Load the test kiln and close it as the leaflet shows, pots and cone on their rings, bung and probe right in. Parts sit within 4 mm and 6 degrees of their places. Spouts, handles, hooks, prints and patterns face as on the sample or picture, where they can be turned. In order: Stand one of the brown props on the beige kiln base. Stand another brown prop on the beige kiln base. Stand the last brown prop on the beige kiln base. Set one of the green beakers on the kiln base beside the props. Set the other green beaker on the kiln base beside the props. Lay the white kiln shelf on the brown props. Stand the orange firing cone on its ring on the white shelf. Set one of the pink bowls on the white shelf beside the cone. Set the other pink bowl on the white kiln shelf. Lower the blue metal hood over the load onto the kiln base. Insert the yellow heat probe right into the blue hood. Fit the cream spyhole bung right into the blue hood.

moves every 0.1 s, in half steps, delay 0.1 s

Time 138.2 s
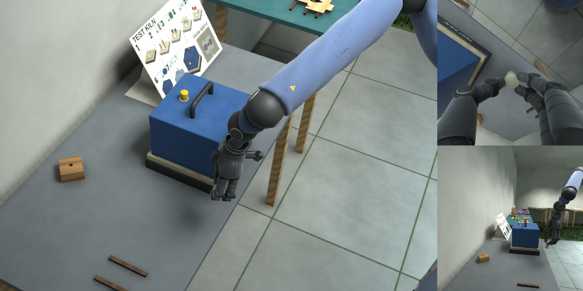C547 R520801492480597510511512401019t500480676i515522678m485520678e622667533

R536502538518494531500e546478525
R537504537518494531500e541484526
R539502537519494532500e537488521
R537502537519494532500e529492518
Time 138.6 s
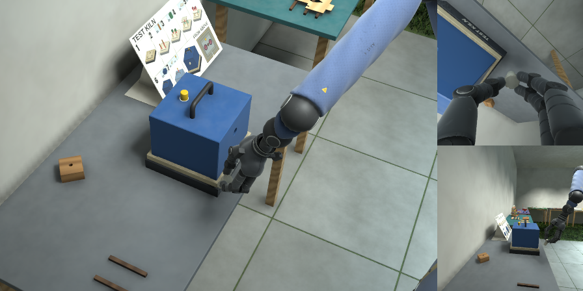C547 R527801500457588521511528405019t500480676i515522678m485520678e632662538

R534504538520494530500e522496515
R534506538520496530500
R536506538520496530500e508524533
R535504536520496530500e505546552
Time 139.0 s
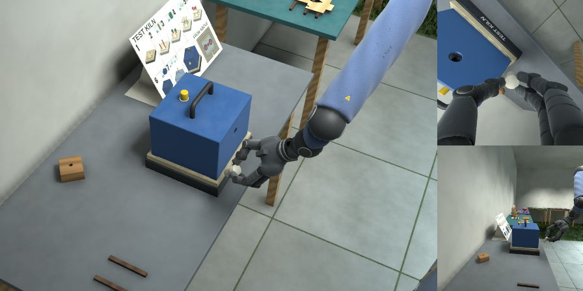C547 R534801509437572530507544410019t500480676i515522678m485520678e637662542

R534506538520496530500e502562559
R534506538522498531500e494570558
R534506540522498531500e488576551
R534508540522498531500e475576535
